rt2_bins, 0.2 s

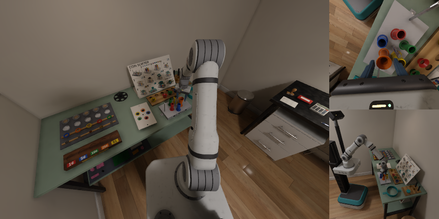R 617 -85 114, 0 0 -100, 50 86 0, 54. Base. Camera 0 139 748, 63 -9 -77, -14 -99 0

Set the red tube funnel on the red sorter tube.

0 129 129 136 128 128 128 129 128 128 128
